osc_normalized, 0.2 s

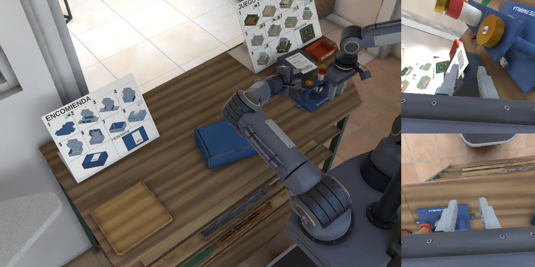R 351 -193 172, 0 1 -100, 0 100 1, 35. L 560 -239 86, 13 -94 -32, -35 26 -90, 30. Base. Camera -213 760 1150, 54 -37 -76, -59 -81 -3

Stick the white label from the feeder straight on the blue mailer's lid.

[0.000, 0.000, 0.000, 0.000, 0.000, 0.000, 0.37, 0.001, -0.023, -0.004, -0.022, 0.000, 0.000, 0.45, 0.000, 0.000, 0.000]
